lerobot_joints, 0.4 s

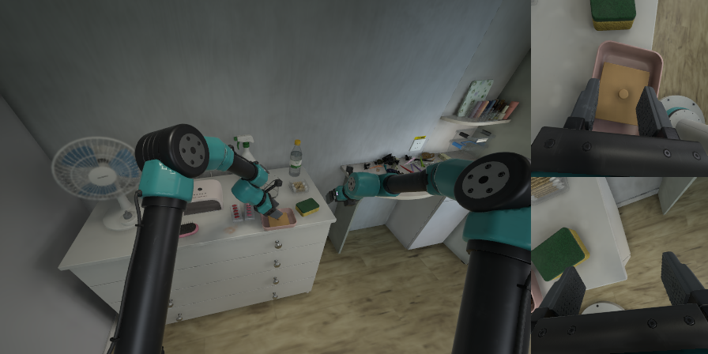R joints 6 44 91 158 -15 -5, 745 -202 101, 50 15 -85, 23 -97 -4, 94. L joints -7 48 94 41 26 81, 669 66 65, 25 -62 -74, -93 -37 0, 47. Camera 56 14 715, 78 12 -61, 16 -99 0
{"right_j1.pos": 6.1, "right_j2.pos": 44.0, "right_j3.pos": 91.0, "right_j4.pos": 158.3, "right_j5.pos": -14.7, "right_j6.pos": -4.9, "right_grip.pos": 100, "left_j1.pos": -7.4, "left_j2.pos": 48.1, "left_j3.pos": 93.6, "left_j4.pos": 40.9, "left_j5.pos": 26.5, "left_j6.pos": 81.0, "left_grip.pos": 50}

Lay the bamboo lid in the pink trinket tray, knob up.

{"right_j1.pos": 6.1, "right_j2.pos": 44.0, "right_j3.pos": 91.0, "right_j4.pos": 158.2, "right_j5.pos": -14.7, "right_j6.pos": -4.9, "right_grip.pos": 100, "left_j1.pos": -6.6, "left_j2.pos": 40.9, "left_j3.pos": 96.7, "left_j4.pos": 36.3, "left_j5.pos": 30.0, "left_j6.pos": 85.6, "left_grip.pos": 100}
